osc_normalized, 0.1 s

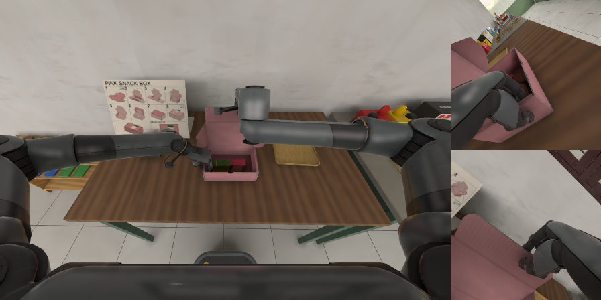R 598 -53 1066, 33 -1 -94, 94 -1 33, 0, tips 17 42 122, 24 56 124, 6 44 65, -13 41 58. L 489 93 834, 2 -4 -100, -5 100 -4, 0, tips 16 -36 124, 24 -56 123, 6 -46 61, -13 -42 57. Base. Head 0 52. Camera 121 0 1427, 63 0 -78, 0 -100 0

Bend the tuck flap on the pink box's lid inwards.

[-0.010, 0.002, -0.011, -0.007, -0.115, -0.001, 1.00, 0.000, 0.000, 0.000, 0.000, 0.000, 0.000, 0.000, 0.000, 0.000, 0.000, 0.000, 0.000, 0.000, 0.000, 0.000, 0.000, 0.000, 0.000, 1.00, 0.000, 0.000, 0.000, 0.000, 0.000, 0.000, 0.000, 0.000, 0.000, 0.000, 0.000, 0.000, 0.000, 0.000, 0.000, 0.000, 0.000]
